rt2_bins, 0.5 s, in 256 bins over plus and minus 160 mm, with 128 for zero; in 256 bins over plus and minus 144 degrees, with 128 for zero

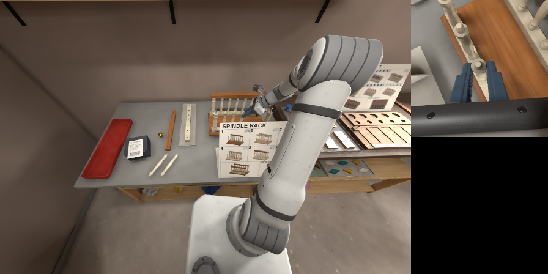R 599 -19 174, 16 58 -80, 96 -27 0, 17. Base. Camera -1 156 706, 62 5 -79, 8 -100 0

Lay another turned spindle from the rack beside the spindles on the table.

0 127 129 153 128 128 128 255 128 128 128
